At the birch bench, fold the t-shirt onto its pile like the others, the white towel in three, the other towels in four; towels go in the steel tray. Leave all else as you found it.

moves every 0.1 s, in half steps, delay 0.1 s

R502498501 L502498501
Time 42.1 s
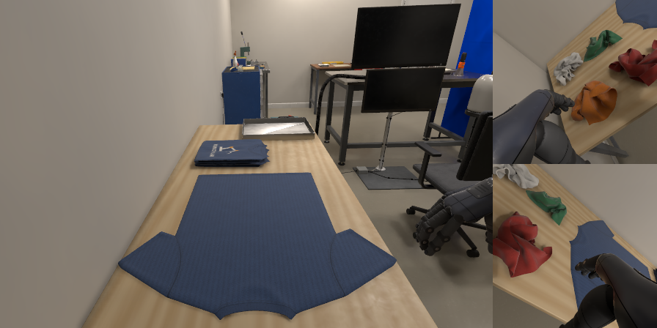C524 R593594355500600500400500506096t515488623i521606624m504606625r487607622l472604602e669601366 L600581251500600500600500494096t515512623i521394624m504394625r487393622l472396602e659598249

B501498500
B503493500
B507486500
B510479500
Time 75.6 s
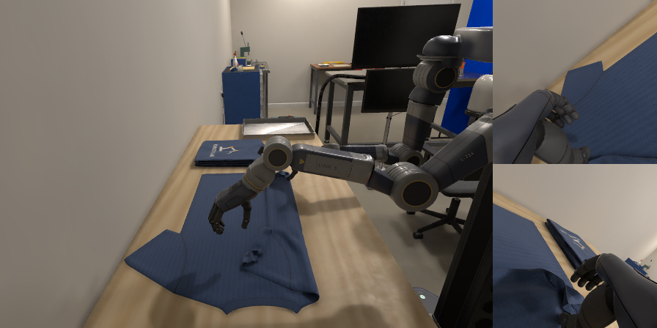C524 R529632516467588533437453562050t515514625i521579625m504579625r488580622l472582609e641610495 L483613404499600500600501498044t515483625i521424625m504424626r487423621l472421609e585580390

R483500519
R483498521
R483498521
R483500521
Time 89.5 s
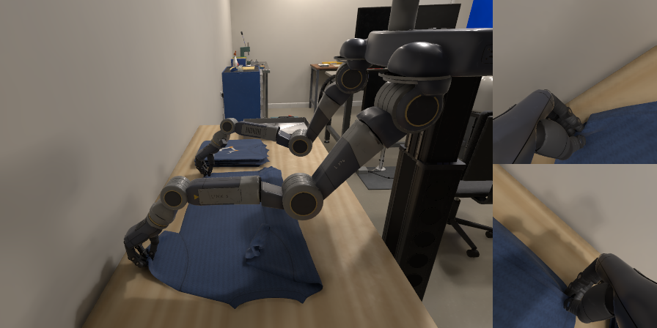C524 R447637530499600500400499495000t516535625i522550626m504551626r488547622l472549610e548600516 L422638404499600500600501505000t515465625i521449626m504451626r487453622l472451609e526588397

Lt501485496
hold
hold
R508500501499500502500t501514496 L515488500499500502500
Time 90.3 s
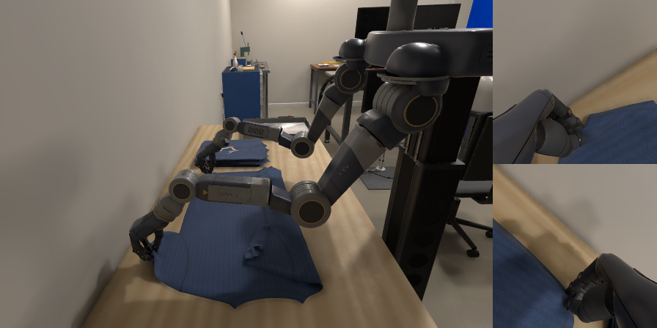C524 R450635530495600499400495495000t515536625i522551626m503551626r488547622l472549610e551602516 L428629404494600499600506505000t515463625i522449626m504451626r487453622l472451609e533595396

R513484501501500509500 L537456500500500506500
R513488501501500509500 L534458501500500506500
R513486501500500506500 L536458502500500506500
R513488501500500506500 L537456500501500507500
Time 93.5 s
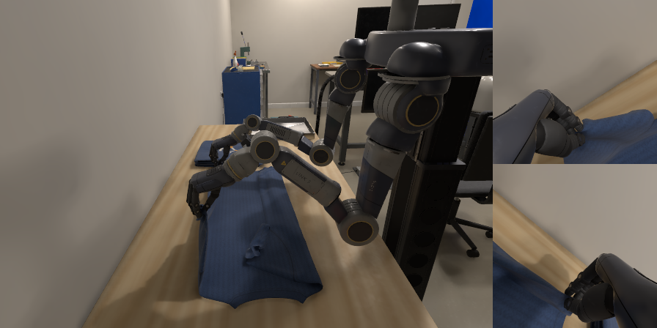C524 R461626531471596499405471495000t515536625i522551626m503551626r488547622l472549610e571609510 L466600406471596499596529505000t515463625i521448626m504451626r487453622l472451609e565610398

R517498501499500508500 L551502502499500508500
R517502501499500508500 L551512502500500506500
R517504501501500509500 L553518503500500506500
R517506501501500509500 L554522501501502509500
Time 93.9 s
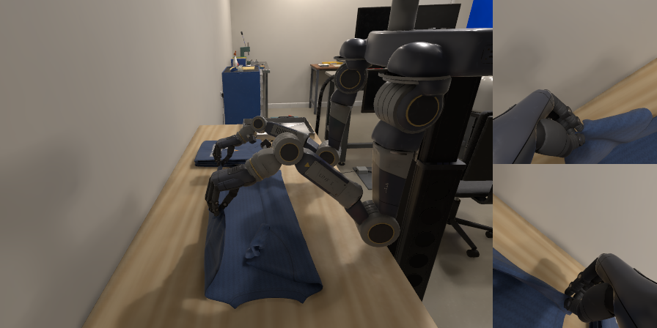C524 R464626531465593498407464495000t515536625i522551626m503551626r488547622l472549610e576610508 L476601406465594498594535505000t515463625i521448626m504451626r487453622l472451609e581611399

R517506501499500508500 L552522500501500509500
R517504501499500508500 L552522500499500508500
R515506500501500509500 L551524502499500508500
R515506500501500509500 L550524499499500508500
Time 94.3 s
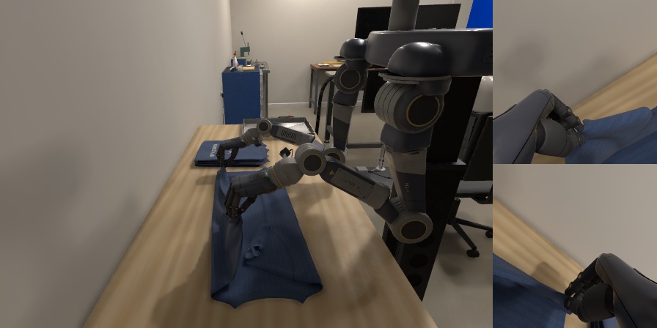C524 R468627531459591498409459496000t515536625i522551626m503551626r488547622l472549610e581611506 L488606407459591498591541504000t515463625i521448626m504451627r487453622l472451609e602608400

R515508500499500508500 L549526501501500509500
R515508500499500508500 L545530501501500509500
R515510500501500509500 L540536502501500509500
R513510499501500509500 L539540501499500508500
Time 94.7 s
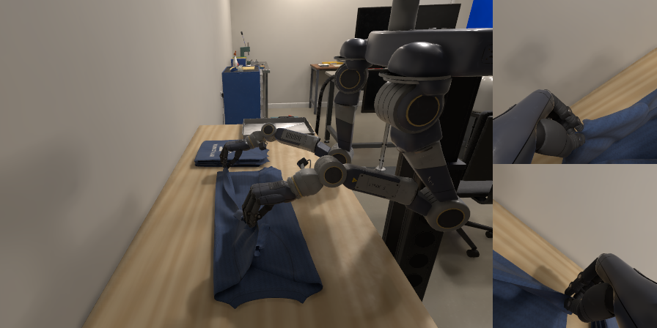C524 R470629531453588498412453496000t515536625i522551626m503551626r488547622l472549610e586611504 L497612407453588498588547504000t515463625i521448626m504451627r487453622l472451609e621599401

R511512500499500508500 L537542500499500508500
R511512500499500508500 L537542500501500509500
R513512501501500509500 L537544500501500509500
R513512501501500509500 L537544500499500508500
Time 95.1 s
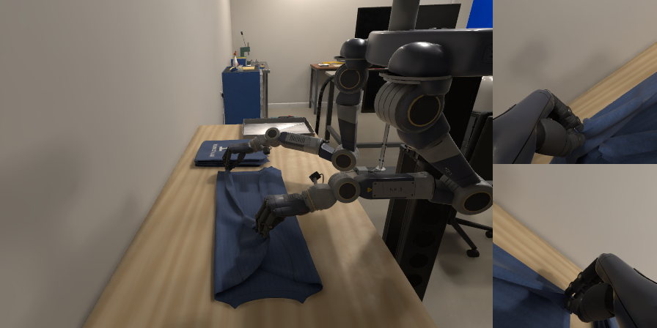C524 R472631531447585498415447496000t515536625i522551626m503551626r488547622l472549610e590611502 L505621408448585497585552504000t515463625i521448626m504451627r487453622l472451609e633589406

R511510500499500508500 L536544502499500508500
R512510498499500508500 L534540501501500507500
R507506499 L522524500
R504502500
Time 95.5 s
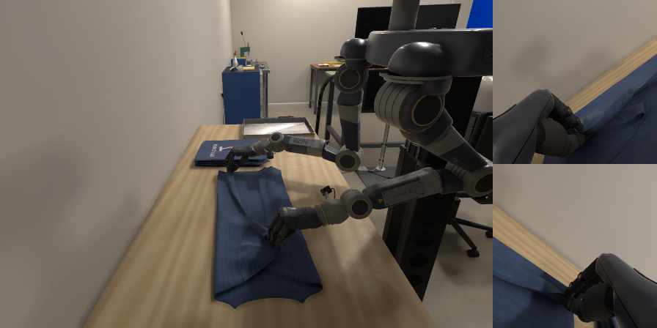C524 R474634532442582497418442496000t515536625i522551626m503551626r488547622l472549610e593611501 L512630408443582497582557504000t515463625i521448626m504451627r487453622l472451609e637583412

hold
hold
hold
hold
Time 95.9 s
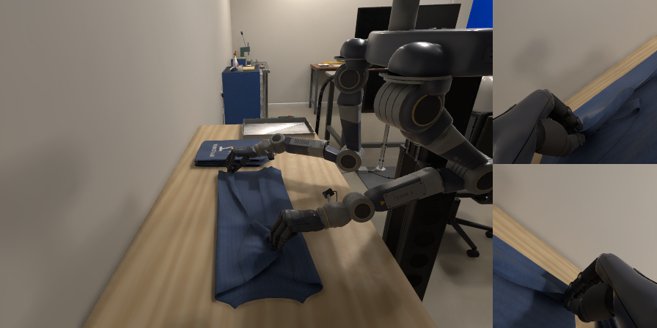C524 R475634532442582498418442496000t515536625i522551626m503551626r488547622l472549610e593611501 L512630408443582497582557504000t515463625i521448626m504451627r487453622l472451609e637583412

L501500498499500502500
hold
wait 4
R509500499 L500502500
R520500500 L500506500
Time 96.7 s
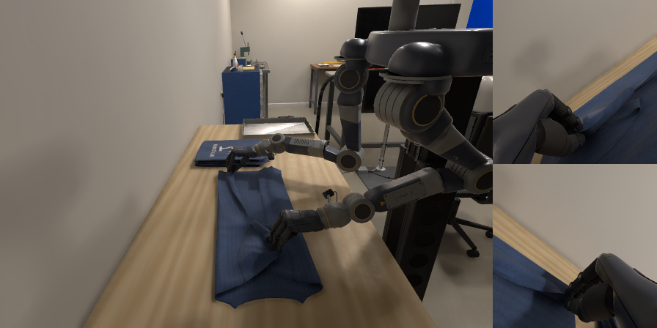C524 R475634532442582497418442496000t515536625i522551626m503551626r488547622l472549610e593611500 L512631408443582497582558504000t515463625i521448626m504451627r487453622l472451609e637583412

R524500499 L500508500
R522500500500498500500 L498506499
R514500502
L500502500
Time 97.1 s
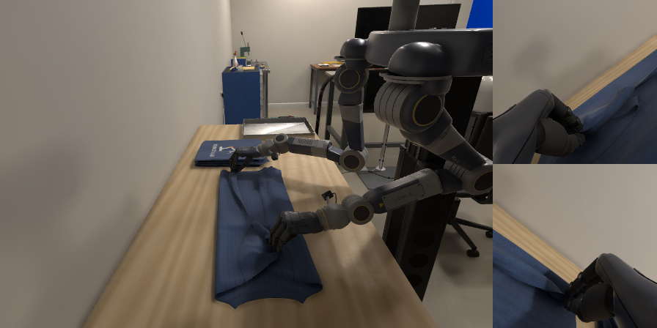C524 R479634532442582497418442496000t515536625i522551626m503551626r488547622l472549610e596610499 L511632408442582497582558504000t515463625i521448626m504451627r487453622l472451609e636584412

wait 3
R501498498
hold
Ri499491497 L503498499r500499500
R503498499t500506498i499499499m501502499r499507501l499506501 L504498500t501495498i500500499m500498499r499493501l498494501
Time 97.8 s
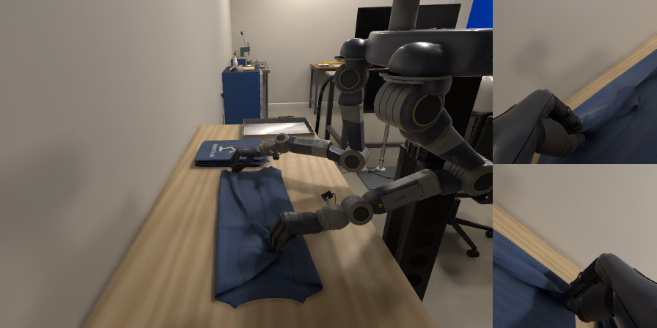C524 R479634532442582497418442495000t515536625i522551626m503551626r488547622l472549610e596610499 L511632408443582497582558504000t515463625i521448626m504451627r487453622l472451609e636584412

R506498500t500492499i500513501m501511500r499520502l498519501 L506498500t500508499i500486501m500487500r499480502l498482501
R507498499500502500500t500483499i500522500m501520500r499529501l499526500 L507498499t500518499i500481500m500477499r500472502l499476500
R507498499t500481499i499522499m500522499r500520500l501519499 L507496499t500521500i500483500m500481500r500481500l501480499
R507498499t500487500m500514499r501507498 Lt500514500i500487499m500488499r502493498
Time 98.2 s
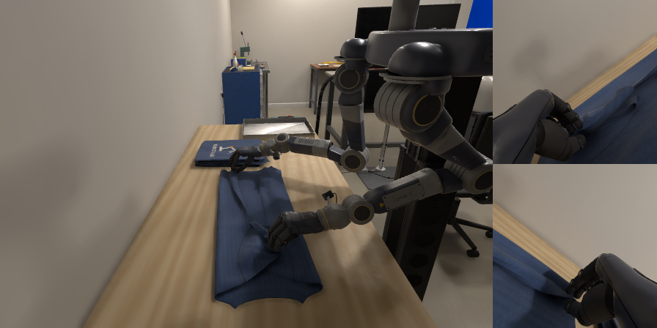C524 R480634532442582497418442496023t515526624i522565626m504565626r486570623l471570610e597610498 L512632408443582497582557504024t515473624i521434626m504435626r487431624l471432610e637583412

R506496500t500495500i500507499m500507499r501503498l501505499 L506496500t500505500m500493499r501496498l502493499
R511494500501500498500m500502500 L511494500
R515490500500500496500r500503500 L515490500501500498500i500499500m500497500
R522486500500500496500 L522486500500500494500
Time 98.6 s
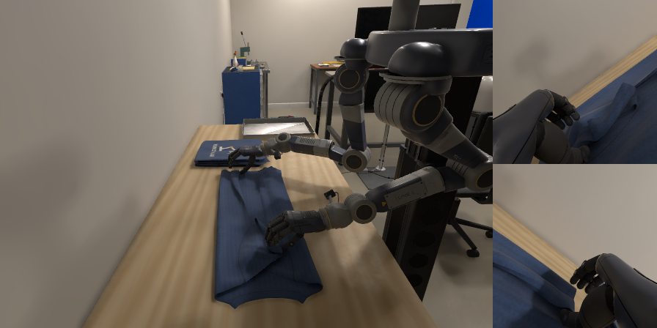C524 R482633532443582497418443496042t515518624i521575625m504575625r487575621l472577609e598610498 L514631408443582497582557504042t515482624i521425625m504425625r488425622l473422609e639581412

R524482499500500494500 L524480499500500494500
R522474498500500489500 L524474499500500489500
R518460499500500485500 L518464499500500485500
R511444500501500477500 L508452501501500477500
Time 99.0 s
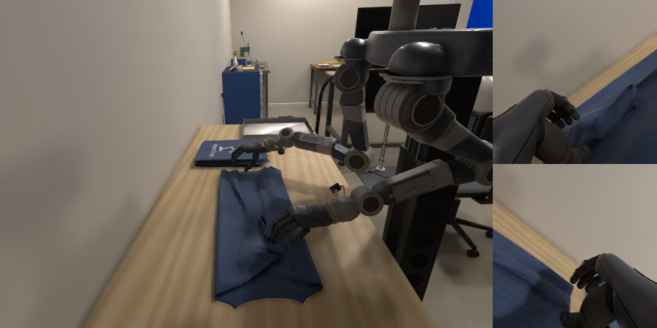C524 R487628532449586497414449496043t515518624i521576625m504575625r487576622l472577609e599610497 L519626408449586497586551504042t515482624i521425625m504424625r488424622l473422609e643576409

R506434500501500470500 L503442499501500470500
R502428501500500468500 L501436498500500468500
R502432501500500468500 L500440500501500470500
R502456501502500479500 L502464501501500481500
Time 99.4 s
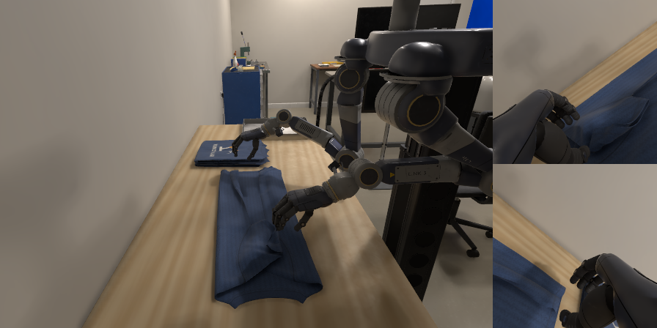C524 R489614532468595498405468496043t515518624i521576625m504576625r487576622l472578609e585611504 L520614408468595498595532504042t515482624i521425625m504425625r488424622l473422609e637586401

R503484499500500494500
L504500500
hold
hold
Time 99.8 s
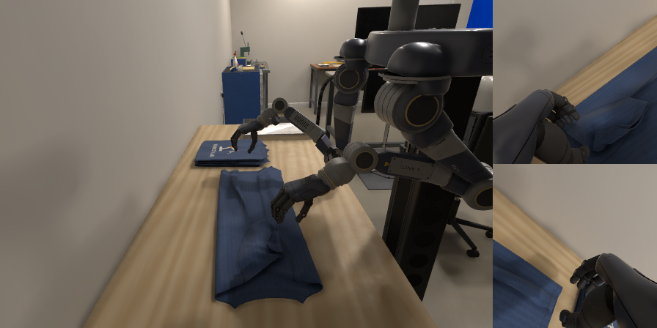C524 R489611532474597499404474496043t515518624i521576625m504576625r487576622l472578609e583611506 L521611409473596499596527504042t515482624i521425625m504424625r488424622l473422609e635588401

B498495505
B495486515
B492475526
B489466535
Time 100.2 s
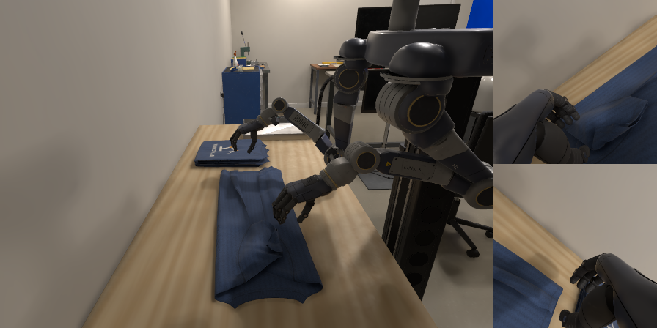C524 R488611531474597498404474493043t515518624i521576625m504576625r487576622l472578609e583611510 L523611409474596498596526508042t515482624i521425625m504424625r488424622l473422609e639588408

B487457544
B485450552
B484444558
B483440562
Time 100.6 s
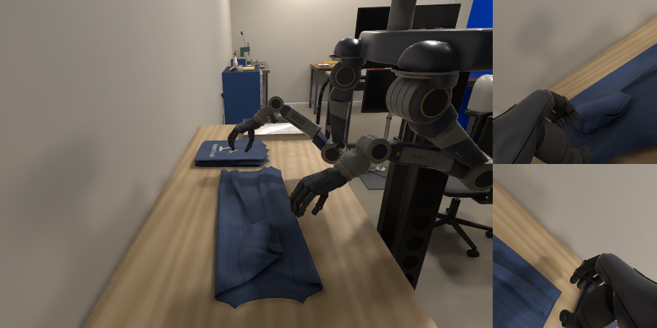C524 R485611535475597494406474479043t515518624i521576625m504576625r487576622l472578609e581611527 L537611418474596494594527521042t515482624i521425625m504424625r488424622l473422609e652588435

B482437565
B482436566
B482437566
B483439563
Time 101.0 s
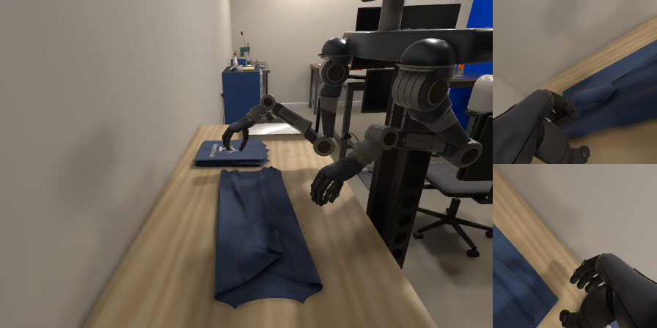C524 R479611537476597489412474461043t515518624i521576625m504576625r487576622l472578609e574611549 L553611434475596489588527539042t515482624i521425625m504424625r488424622l473422609e663588473

L499500497501500498500 B484443559
Le495502507 B485449553
B487457546
L502502496 B489465537
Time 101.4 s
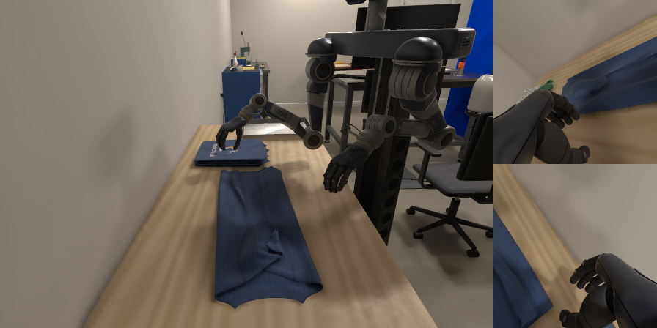C524 R473611539478597485420474446043t515518624i521576625m504576625r487576622l472578609e566611565 L564611449478596485580526554042t515482624i521425625m504424625r488424622l473422609e664588505

B491474527
B494484517
B498493507
hold
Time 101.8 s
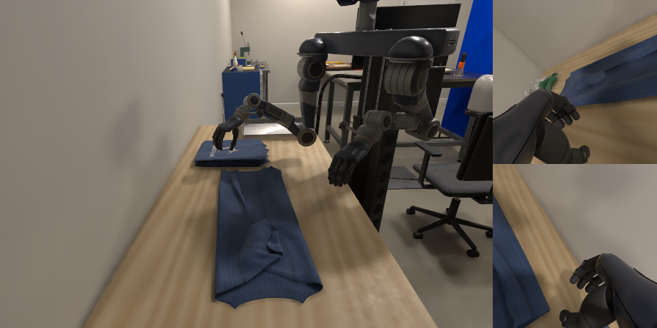C524 R470611539480597484424474440043t515518624i521576625m504576625r487576622l472578609e562611571 L568611456480597483576526560042t515482624i521425625m504424625r488424622l473422609e664588517

hold
hold
hold
hold
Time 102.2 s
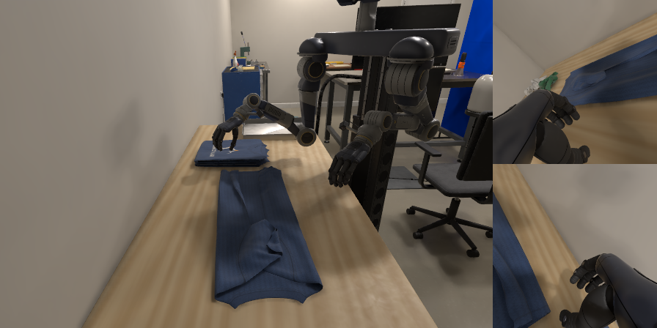C524 R470611538480597484424474440043t515518624i521576625m504576625r487576622l472578609e562611571 L568611456480597484576526560042t515482624i521425625m504424625r488424622l473422609e664588516

hold
hold
hold
hold
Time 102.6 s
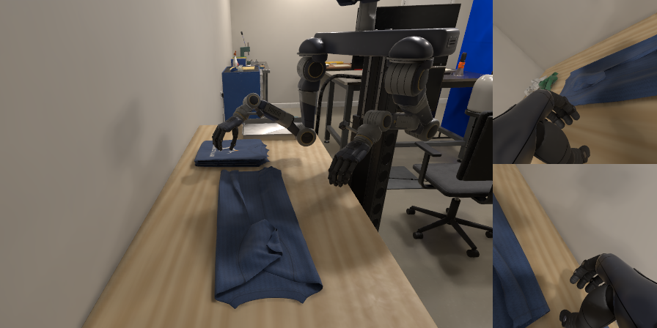C524 R470611538480597484424474440043t515518624i521576625m504576625r487576622l472578609e562611571 L568611456480597484576526560042t515482624i521425625m504424625r488424622l473422609e664588516

hold
Re499500513
hold
Re498500514
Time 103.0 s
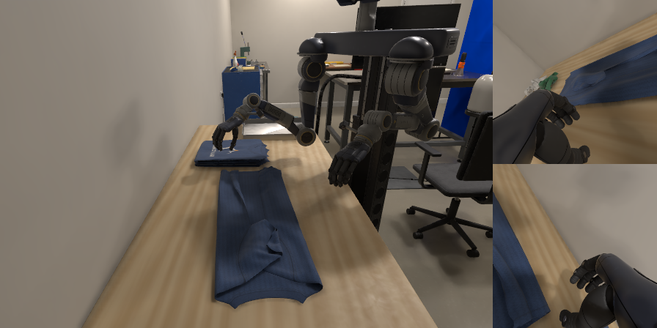C524 R470611539479597484424474441043t515518624i521576625m504576625r487576622l472578609e562611573 L568611456480597484576526560042t515482624i521425625m504424625r488424622l473422609e664588516

hold
Re499500517
hold
Re499498517
